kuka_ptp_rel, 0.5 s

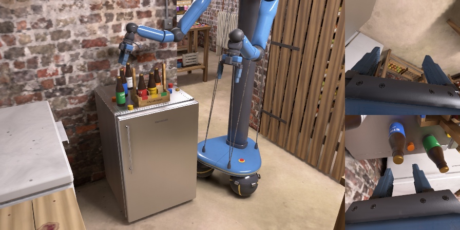R joints 27 36 74 3 -87 -7, 652 -499 1086, 36 -13 -92, 34 94 1, 44. L joints 0 16 109 0 -109 0, 558 215 1094, 27 0 -96, 0 100 0, 94. Torso joints 831. Base. Camera 1939 913 1626, -71 -55 -44, -61 79 -1

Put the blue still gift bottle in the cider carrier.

R: PTP_REL {A1 0.75, A2 0.42, A3 -2.79, A4 0.33, A5 2.31, A6 -0.83}
L: PTP_REL {A1 -0.13, A2 0.02, A3 -0.01, A4 -0.08, A5 -0.02, A6 0.08}
